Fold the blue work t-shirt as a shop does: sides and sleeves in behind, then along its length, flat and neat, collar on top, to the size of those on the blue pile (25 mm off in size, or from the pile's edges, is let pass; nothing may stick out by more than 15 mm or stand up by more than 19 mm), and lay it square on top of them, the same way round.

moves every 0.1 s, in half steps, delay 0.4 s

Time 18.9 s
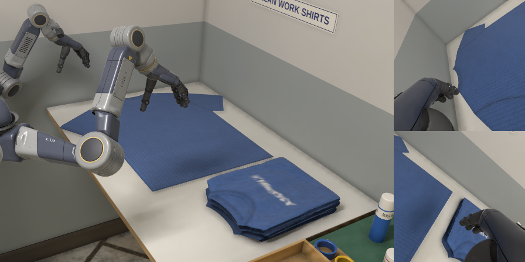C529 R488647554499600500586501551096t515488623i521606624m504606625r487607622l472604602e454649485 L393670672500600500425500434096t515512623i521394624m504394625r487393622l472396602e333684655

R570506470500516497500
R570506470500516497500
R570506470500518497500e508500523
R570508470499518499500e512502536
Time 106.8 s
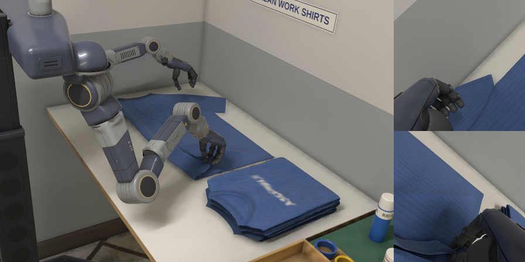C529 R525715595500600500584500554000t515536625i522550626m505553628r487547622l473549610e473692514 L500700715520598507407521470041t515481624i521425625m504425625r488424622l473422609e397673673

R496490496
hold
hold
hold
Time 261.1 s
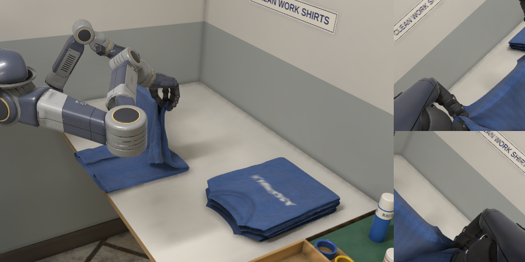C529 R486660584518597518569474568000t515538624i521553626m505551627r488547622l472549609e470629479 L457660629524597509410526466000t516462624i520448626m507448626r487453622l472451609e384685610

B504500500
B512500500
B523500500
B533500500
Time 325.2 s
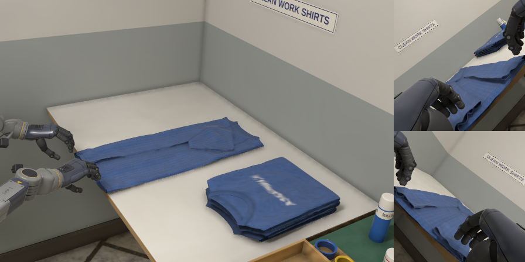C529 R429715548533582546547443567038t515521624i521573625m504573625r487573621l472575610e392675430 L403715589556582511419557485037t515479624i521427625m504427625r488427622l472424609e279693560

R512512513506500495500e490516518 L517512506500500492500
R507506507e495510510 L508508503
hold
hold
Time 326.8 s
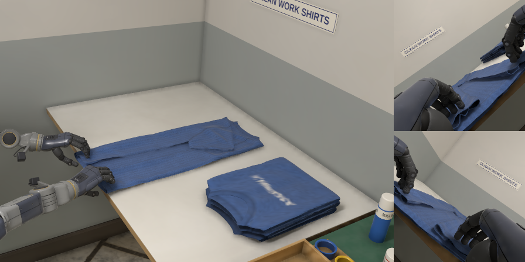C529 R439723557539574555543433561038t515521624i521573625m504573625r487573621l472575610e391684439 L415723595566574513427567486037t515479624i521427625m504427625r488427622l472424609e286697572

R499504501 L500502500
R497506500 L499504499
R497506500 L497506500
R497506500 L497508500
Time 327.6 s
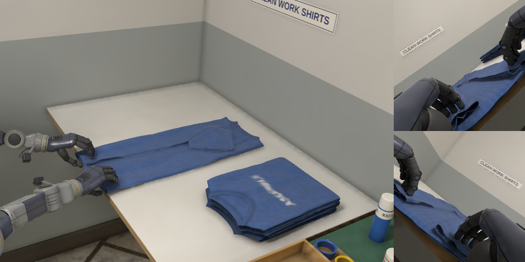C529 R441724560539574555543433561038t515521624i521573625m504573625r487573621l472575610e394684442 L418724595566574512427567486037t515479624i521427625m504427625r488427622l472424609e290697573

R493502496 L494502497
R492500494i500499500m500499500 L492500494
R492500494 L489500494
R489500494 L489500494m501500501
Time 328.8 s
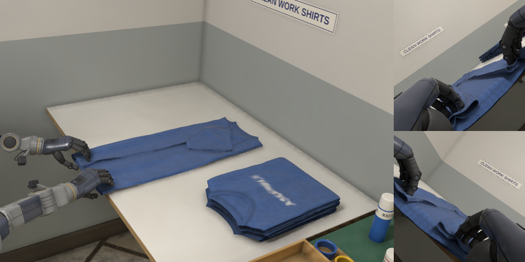C529 R437726558539574555543433561038t515521624i521574626m504574626r487574621l472575610e393683440 L415726593566574513427567486038t515479624i521426625m505426626r488427622l472424609e286696573

hold
Rt500504500i500494500m500495500r500496500l500497500 Lt500496500i500505500m500505500r500505500l500505500
Rr500495500l500496500 Lt500495500m500506500r500506500
Rt500504500i500493500m499495500r500495500l500496500 Li500506500r500506500l500505500
R500502500t500504500i500492499m499494499r500495500l500495500 Lt500496500i500506500m500507499r500506499l500505500
Ri500494499r500495500l500495500 Lt500496500i500507500m500507499r500506499l500505500
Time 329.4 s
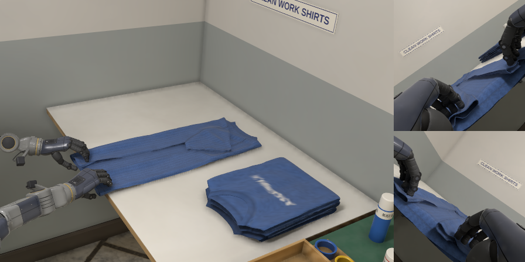C529 R436726557539574555543433561037t515521624i521573626m505573625r487573621l472575610e393683439 L414726592566574513427567486037t515479624i521427625m504427626r488427622l472424609e285696573

Rt500503500i500497499m500494499r500495500l500494500 Lt500496500i500507499m500507499r500506500l500505500
Rt500503500r500495500l501494500 Lt500496500i500508499m500502499r500505500l500505500
Rt500504500m500497500r500494500l501494500 L497506500t500496500i500509499r500505500l500505500
Rm500499500r500494500l500494500 Lt500496500i500503499r500507499l500505500
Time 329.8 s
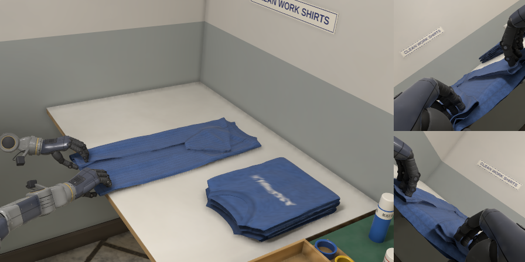C529 R437725557539574555543433561029t515526624i521569626m504570626r487567622l472570610e393683439 L415725592566574513427567486028t515474624i521431626m504431626r488434622l472431609e286696573

Rt500504500r500493499l500494500 Lt500496500l500505500
R499506499t499504500r501498499l500494500 Lt500495500r500507499l501505500
Rl500494500 Lt500495500r500502499l501505500
Rt500504500i500499500l500494499 Lt500495500i500501500l501505500
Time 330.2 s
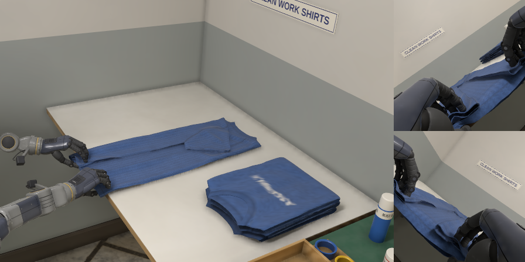C529 R437725557539574555542433561024t515529624i521569626m504569626r487564623l473563610e393683439 L415725593566574513428568486020t515469624i521435626m504433625r488438622l472438609e286696573

Rt500504500l500493499 Lt499495500l500505500
Rt500504500 Lt499495500l500505500
Rt500504500 Lt500495500l500505500
Rt500504500 Lt500493499l500504500
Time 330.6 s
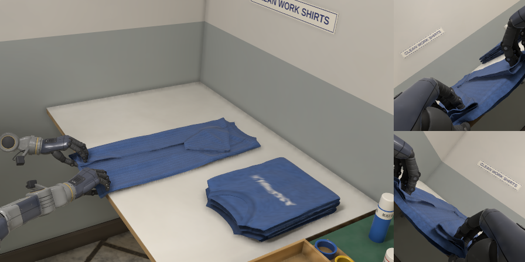C529 R437725557539574555542433561021t515533624i521569626m504569626r487564623l472555610e393683439 L415725592566574513428568486015t516464625i521435625m504433625r487438623l473443609e285696573

Rt500505500 Lt500493499
Rt500505500
Rt500505500
Rt500506500 Lt500494497i500506498m500502499l500493500
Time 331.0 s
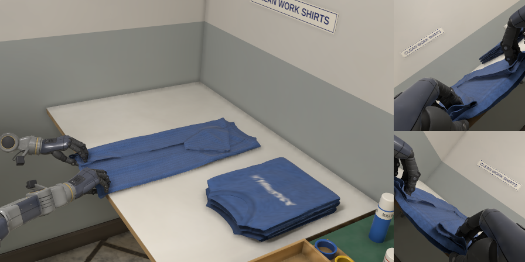C529 R437725557539574555542433561017t515537625i521569626m504569626r488565622l472550609e393683439 L414725592566574513428568486012t515460625i521434626m504432625r487438622l472449609e285696573

Lt502480490i499514496m500506498r501504498l500487500
Rt500504499l500501500 Lt504468482i499521493m501510497r501506498
Rt501515494i500488497m501492498r500496499l501512500 Lt505467480i499523492m501511497r501507497
Rt503528486i499481494m501488496r500494498 Lt504470481m501509497r500505498
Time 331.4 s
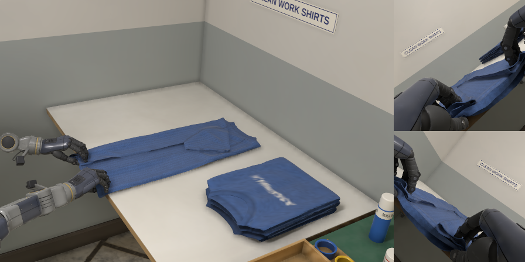C529 R437725557539574555542433561012t515542625i521569626m504569626r488564622l472550609e393683439 L414725592566574513428568486008t515456625i521433626m504432625r487438622l472450610e285696573

Rt505536479i499475492m501485495r500493497 Lr500505498
Ri499477492
R499506499 L497508500
Rr501496499
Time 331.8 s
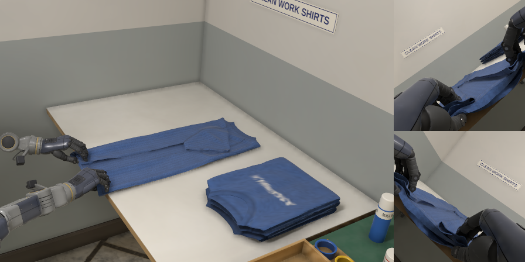C529 R437725557539574555542433561005t515548624i521568625m504568626r487564622l472555609e393683439 L415724593567573513428568486001t516450622i521433626m504435625r488439621l472438610e286696573

R500504500 L499506499
R499502501 L500504500
R499500501 L500502500
R500500500r500496499 L499500501
R501498501 L499500501
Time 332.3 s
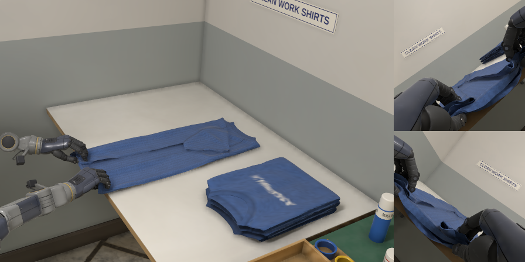C529 R437725557539574555542432560001t516551623i522567625m504567625r487562621l473561609e393683439 L415724593567574513428568486001t516450622i521433626m504435625r487440621l472438610e285696573

L500498500
R500496500r500496499 L500496500
R500496500 L500496500
R501496501 L500496500
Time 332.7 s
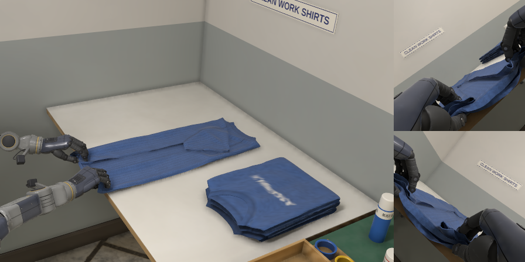C529 R437724557539574555542433561001t516551623i522567625m505567625r488562621l473562609e393683439 L415724592566574513427567486001t516450622i521434626m504435624r487440621l472438610e286696572

R500494503r501496499 L500494500
R499494501 L500494503
R500494500 L501494501
hold
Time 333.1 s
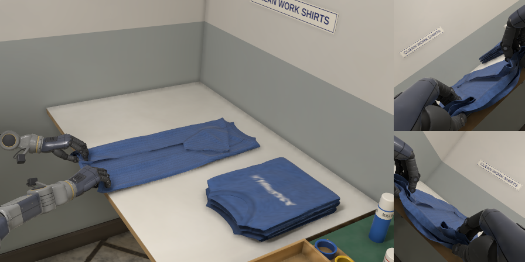C529 R437724558539574555543433561001t516551623i522567625m505567625r487560621l473562609e393683439 L415724593566574512427567486001t516450622i521434626m504435624r487441621l472438610e286697571

hold
Rr500498499
R497498500 L497498500
R497490500 L496490498
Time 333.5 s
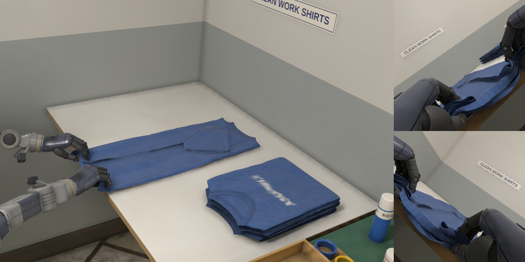C529 R437723558539574555543433561001t516551623i522566625m505567625r488558621l473562609e393683439 L416723593566574512427567486001t516450622i521434626m504435624r487441621l472438610e287697570

R497482500e497498497 L496482498
R497476497499500501500e500496494 L497478497500500503500m500508497
R496474498e510490493 L497474497
R496472498499500501500e520484492 L497470500500500503500
R496472498497500503500e524482494 L497472497500500503500
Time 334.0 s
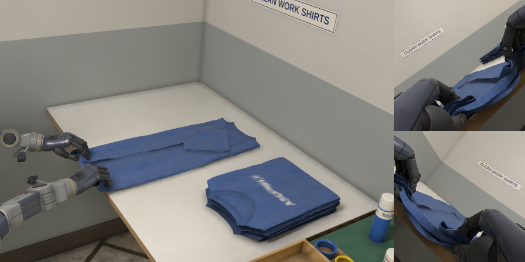C529 R437722558539574555543433561001t516550623i522566625m505567626r488557620l473562609e393683439 L415722593566574512427567486001t516450622i521434626m504435624r487441621l472438610e287697570

R496474498 L496474498
R496480498r500499500 L496480498499500501500
R497488500499500499500 L496488498
hold
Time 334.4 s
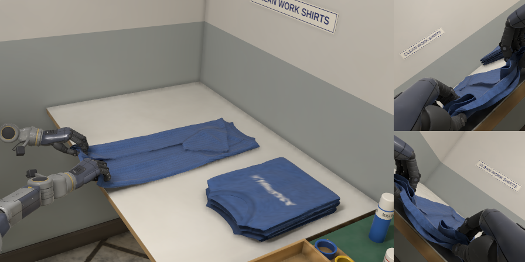C529 R437716558538575554543434561001t516550623i522566625m505567626r488557620l473562609e395680438 L415716592564576512426565486001t516450622i521434626m504435624r487442621l472438610e287697565

Rr500498500
hold
Rr500499500
Rr500502501
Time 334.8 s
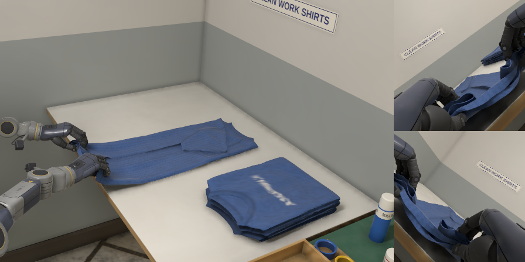C529 R436712557537576553544436562001t516550623i522566625m505567626r488557620l473562609e399678437 L415712592563577512425564485001t516450622i521434626m504435624r488442620l472438610e288697563

Rr500503501
Re483510499
Re463522502
Rr500498499e455526504
Re456524506
R500490500500500503500e491506503 L501490501500500503500
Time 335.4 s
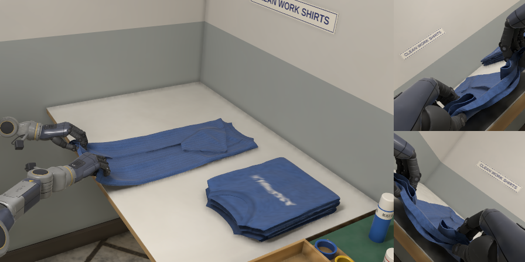C529 R436712558537576553544436563001t516550623i522566625m505567626r488558621l473562609e399678437 L415712592563577512425564485001t516450622i521434626m504435624r488442620l472438610e288697563

R504478502497500506500e537482495 L503478503497500506500
R507468504496500507500 L505468506496500507500
R510464505494500508500 L508462509494500508500
R511458506495500510500 L508458509494500508500
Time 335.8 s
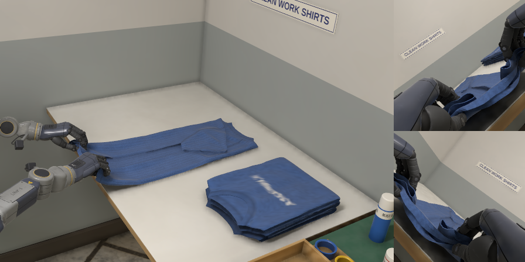C529 R437712558537576553544436562001t516550623i522566625m505567626r488557621l473562609e390683438 L415712592563577512425564485001t516450622i521434626m504435624r488442620l472438610e288697563

R513454507495500510500 L511454509493500510500
R514450509494500511500 L512452510493500510500
R515450510493500513500 L515450513491500511500
R517448512493500513500 L517448515491500511500
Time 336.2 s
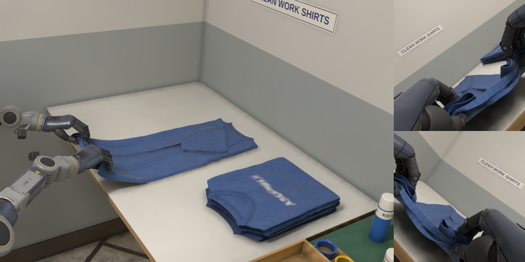C529 R439705558532580550548441565001t516550623i522566625m505567626r488557621l473562609e402677437 L416705594559581509421559483001t516450622i521434626m504435624r488442620l472438610e293698563

R519448512494500511500e567412522 L518448516493498513500
R521448513494500511500e560408526 L518448516493498513500
R522448515493500513500 L521448516493500513500
R524450516491500511500 L522450518493500513500e581486539
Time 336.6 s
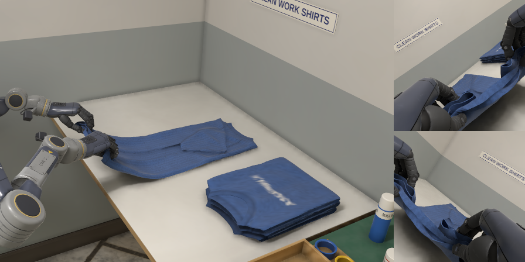C529 R442695560525585546553449568001t516550623i522566625m505567626r488557621l473562609e419663440 L420695596552585504417552480001t516450622i521434626m504435624r488442620l472438610e304700567

R526450516493500510500 L523450519493500510500
R526452516494500511500 L523454519493500510500
R526454516494502511500 L525454518494500511500
R525458518494500511500 L528456518494500511500
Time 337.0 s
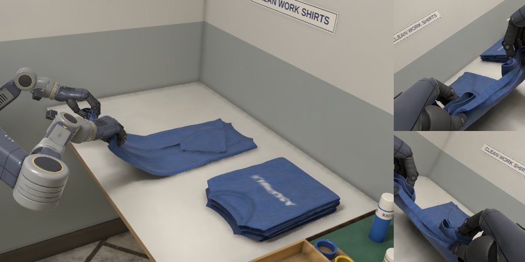C529 R447684563517590541557457570001t516550623i522566625m505567626r488557621l473562609e432643445 L424684599544590499413542476001t516450622i521434626m504435624r488442620l472438610e321700573

R525460518493500510500e506430533 L528460518493500510500
R525462518494500508500e503450527 L524464516494500508500
R524466516494500508500e504472524 L521466516496500507500
R521472513496500507500e504482521 L519470515496500507500
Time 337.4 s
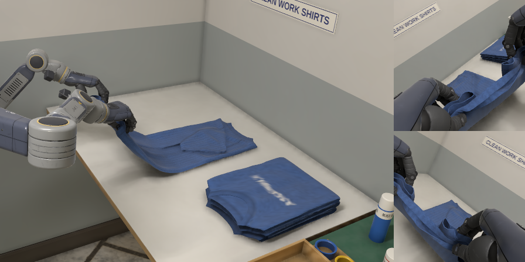C529 R453675567509593536560466572001t516550623i522566625m505567625r488557621l473562609e437623451 L430675603536593494409534474001t516450622i521434626m504435624r488442620l472438610e338695581

R517474512497500506500e504494516 L518474513496500507500
R508482509498500504500e504504510 L511482509
R501494504
hold
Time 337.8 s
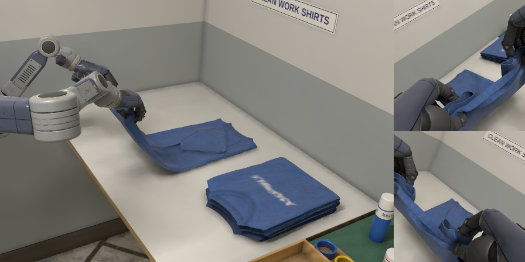C529 R458667571503595531562474574001t516550623i522566625m505566625r488557621l473562609e438611457 L435667607530595490407526473001t516450622i521434625m504435624r488442620l472438610e350687587

hold
hold
R499498499
hold
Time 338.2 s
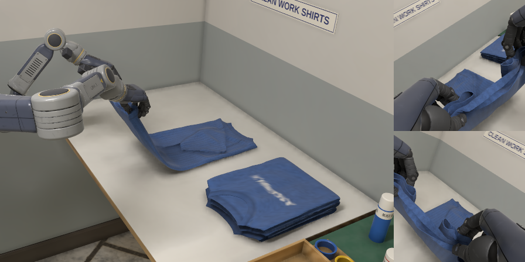C529 R460665573500595530563476574001t516550623i522565625m505566625r488557621l473562609e438611459 L438665608528595488407523473001t516450622i521434625m504435624r488442620l472438610e355683590

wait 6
Re504518502
R497500500499500501500e507538502
Re507546502
hold
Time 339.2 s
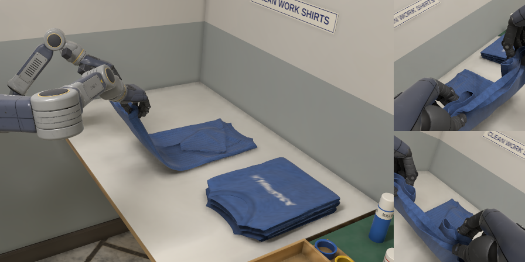C529 R460665572501595530563476574001t516550623i522565625m505566625r488557621l473562609e438611459 L438665608528595488407524473001t516450622i521434625m504435624r488442620l472438610e355683590

hold
hold
hold
B503500500
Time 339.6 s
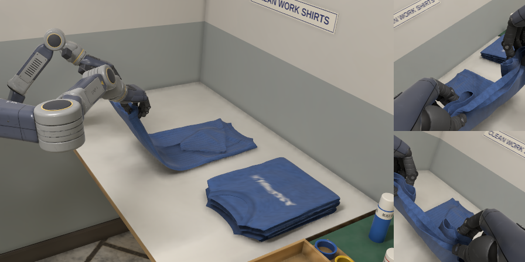C529 R460665572500595530563477574001t516550623i522565625m505566625r488557621l473562609e439617459 L438665608528595488407524473001t516450622i521434625m504435624r488442620l472438610e355683590

B510500500
B517500500
B525500500
B532501500
B538501501
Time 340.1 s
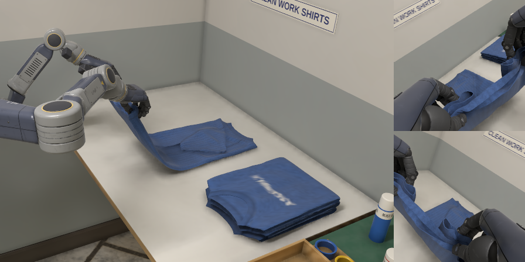C529 R461664573500595530563477574001t516550623i522565625m505566625r488557621l473562609e440618459 L438664608528595488407524473001t516450622i521434625m504435624r488442620l472438610e355683590

B542500501
B547500501
B550501500
B553501500
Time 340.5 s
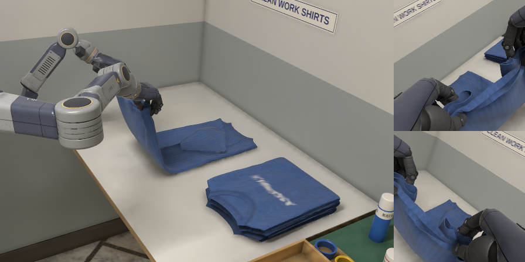C529 R471665579500595530563477574001t516550623i522565625m505566625r488557621l473562609e448618465 L448665615528595488407524473001t516450622i521434625m504435624r488442620l472438610e364683596

L499500501 B555501500
B556501501
B555500501
B553500501
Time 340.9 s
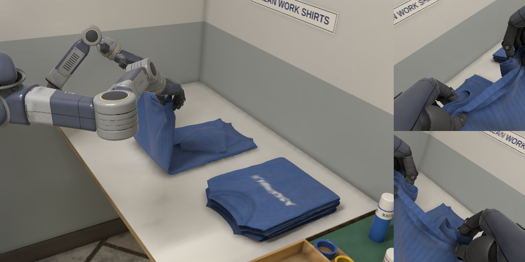C529 R488665591500595530563477574001t516550623i522565625m505566625r488557621l473562609e465618476 L465665627528595488407524472001t516450622i521434625m504435624r488443620l472438610e380683607

B550501500
B546501500
B542500500
B537500500
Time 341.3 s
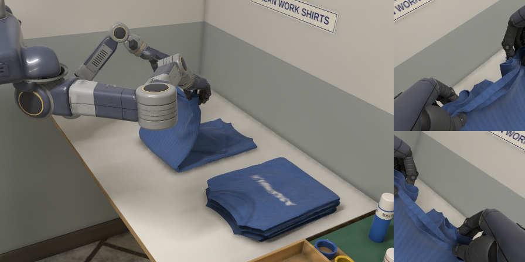C529 R509665605500595530563477575001t516550623i522565625m505566625r488557621l473562609e485618489 L486665641528595488407524472001t516450622i521434625m504435624r488443620l472438610e400683620

B531500500
B525500501
B518500501
B510501500
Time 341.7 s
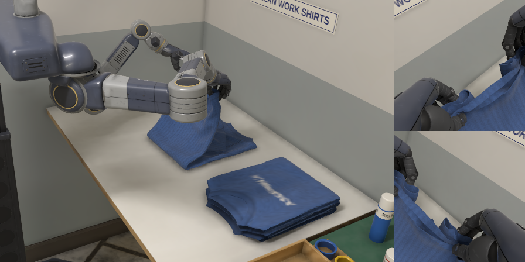C529 R525665616500595530563477575001t516550623i522565625m505566625r488557621l473562609e502618501 L502665652528595488407524472001t516450622i521434625m504435624r488443620l472438610e417683632

hold
hold
hold
hold
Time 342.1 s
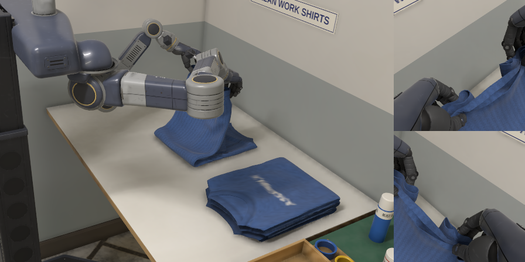C529 R533665622500595530562477575001t516550623i522565625m505566625r488557621l473562609e512617507 L510665658528595488407524472001t516450622i521434625m504435624r488443620l472438610e427683638

hold
hold
hold
hold
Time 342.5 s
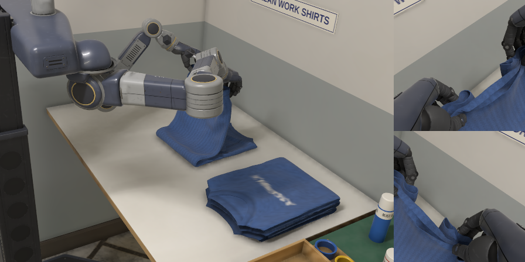C529 R533664621500595530562477575001t516550623i522565625m505566625r488557621l473562609e512617508 L510664657528595488407524472001t516450622i521434625m504435624r488443620l472438610e427683639

hold
hold
R496498498 L497498500
R487494493 L489494494
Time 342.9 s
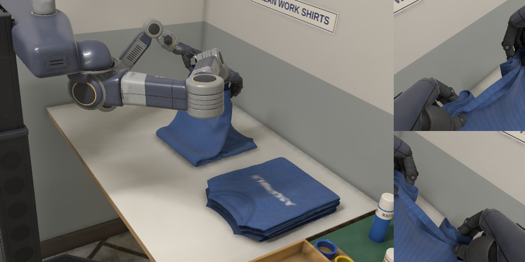C529 R533665622500595530562477575001t516550623i522565625m505566625r488557621l473562609e512618508 L510665658528595488407524472001t516450622i521434625m504435624r488443620l472438610e427683639

R478490485 L478490485
R468488478 L470488479
R461486473 L464486476
R457486472e488486476 L460488475
R457488472e487484474 L458490473
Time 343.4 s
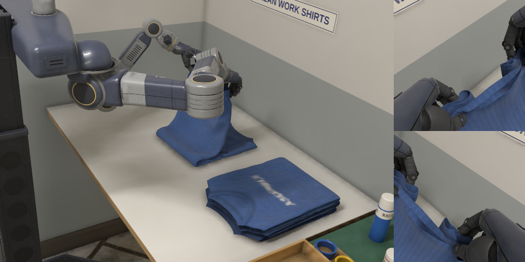C529 R532664621500595530562477575001t516550623i522565625m505566625r488557621l473562609e512617507 L509664657528595488407524472001t516450622i521434625m504435624r488443620l472438610e427683639

R453494470 L456492473499502501500
R451496469 L454496472
R453498470500500500500 L454498472
R454500472e488498478 L456500473
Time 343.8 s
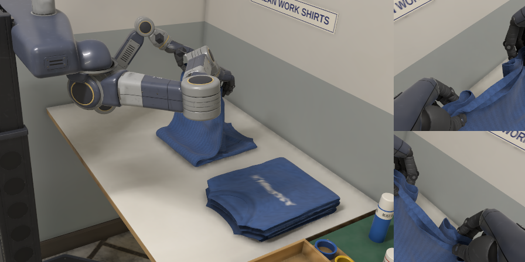C529 R525662616500595530562476574001t516550623i522565625m505566625r488557621l473562609e510616502 L502662652528595489407524472001t516450622i521434625m504435624r488443620l472438610e426685637

R454500475e488494481 L458498476
R458500476e488494481 L462498478
R464498479 L467500482
R472498485 L474500486
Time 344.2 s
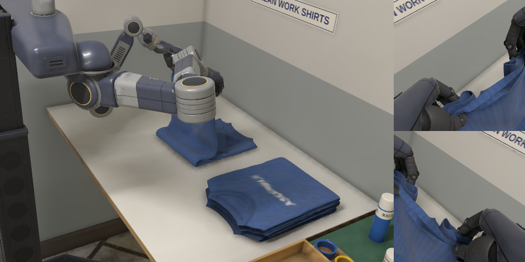C529 R515661609500595530563476574001t516550623i522565625m505566625r488557621l473562609e507615495 L493661646528595488407524473001t516450622i521434625m504435624r488443620l472438610e423688635

R492504497499500501500 L492504497500500503500
R511510509496500504500 L511510509497500506500
R521516516496500507500 L524514516496500507500
R526518519496500507500 L528516521496500507500
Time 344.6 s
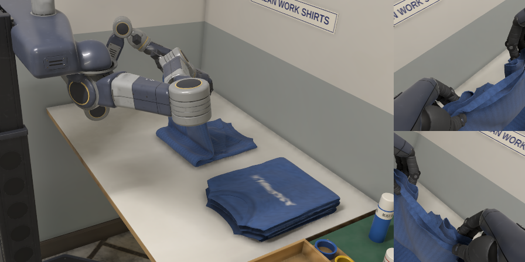C529 R507661603500595530563476574001t516550623i522565625m505566625r488557621l473562609e504614491 L485661641528595488407524473001t516450622i521434625m504435624r488443620l472438610e420690633

R528520521496500507500 L528518521496500507500
R529520519496500507500e515502527 L529522519496500507500
R530524521496500507500e515502527 L530526521496500507500
R532526522496500507500 L532528522496500507500
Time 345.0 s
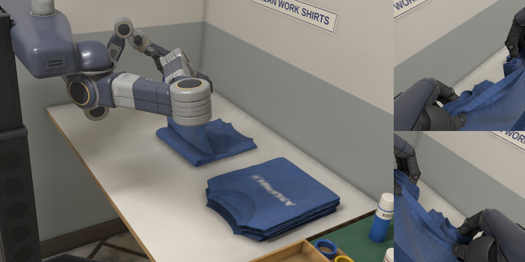C529 R508663604498596528563480575001t516550623i522565625m505566625r488557621l473562609e505615492 L487663642524596486406520472001t516450622i521435625m504435624r488443620l472438610e420689634

R532530522494500508500 L532530522496500507500
R533530521494500508500 L532530522496500507500
R530532521496500507500 L530532521496500507500
R529532519496500507500e513516532 L528532521494498505500
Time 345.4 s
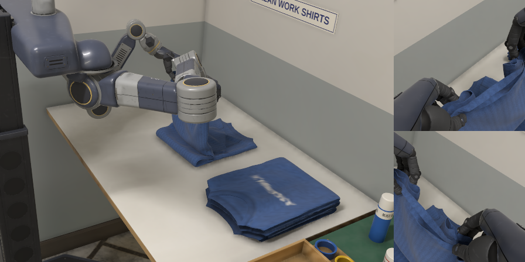C529 R515668609492597525564486575001t516550623i522565625m505566625r488557621l473562609e508616498 L494668646519597483405513472001t516450622i521435625m504435624r488443620l472438610e422688635

R528532518496502507500e512514530 L526532519496498507500
R524532516496502507500e510516529 L525532518496500507500
R521530516496500507500 L524530516497500506500
R521528513496500504500 L519528515497500506500
